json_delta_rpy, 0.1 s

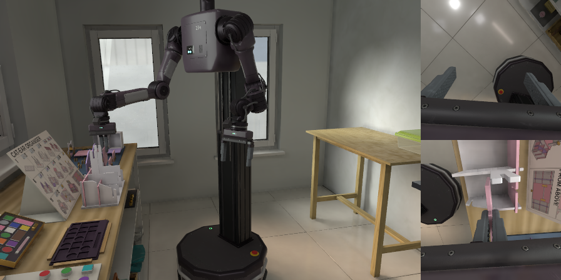R 556 -155 911, 0 0 -100, 87 -50 0, 4. L 245 371 902, 17 3 -99, 17 -99 0, 110. Base. Camera 1057 1187 1251, -63 -75 -22, -76 65 -3

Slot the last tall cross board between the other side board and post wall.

{"right": {"position": {"x": 1.9, "y": 2.2, "z": -1.9}, "grip": 0.00}}
